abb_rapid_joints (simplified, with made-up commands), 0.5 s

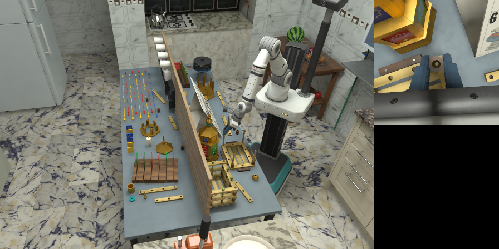R joints 7 35 123 -79 21 -53, 541 -138 144, 23 -38 -89, -85 -52 0, 19. Torso joints 600. Base. Camera 1823 480 1369, -62 -45 -64, -58 81 0
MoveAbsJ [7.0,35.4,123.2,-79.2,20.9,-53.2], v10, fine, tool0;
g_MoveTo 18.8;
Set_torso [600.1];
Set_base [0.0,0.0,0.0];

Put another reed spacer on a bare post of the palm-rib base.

MoveAbsJ [7.1,44.5,121.9,-99.8,20.8,-31.3], v200, fine, tool0;
g_MoveTo 11.7;
Set_base [0.1,0.0,0.0];
